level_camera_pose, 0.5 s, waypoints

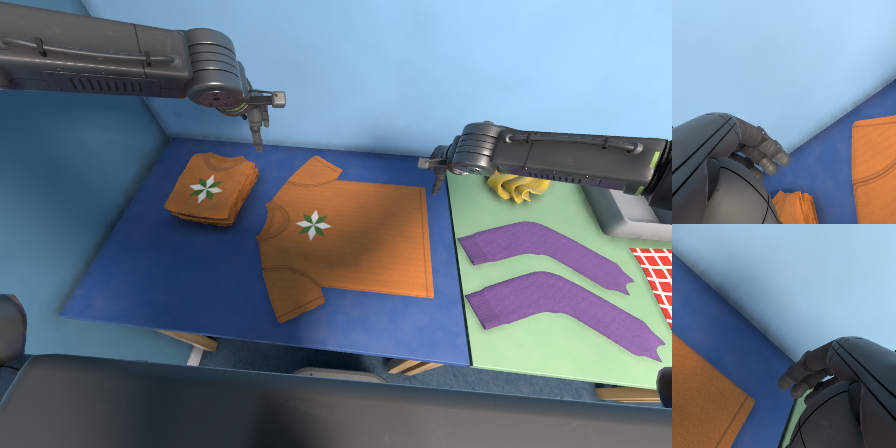R 230 489 439, 0 100 0, 11 0 99, 61, tips 13 3 105, 18 76 106, 3 77 105, -10 77 102, -23 79 90. L -148 366 445, 0 100 -1, 3 -1 -100, 60, tips 13 -3 105, 18 -75 106, 3 -77 105, -10 -77 102, -24 -79 90. Base. Head 4 57. Camera 1410, 0 84 54, 100 0 0
R557622360500600500511500599061t500500500i500500500m500500500r500500500l500500500 L463591361500600499503499400060t500500500i500500500m500500500r500500500l500500500 B500500500 E500500

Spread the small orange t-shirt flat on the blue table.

R558631362500600500511500599039t500514499i500489500m500489500r500489500l500490502 L463612367500600500498500400035t500484499i500512499m500512499r500511500l501511501
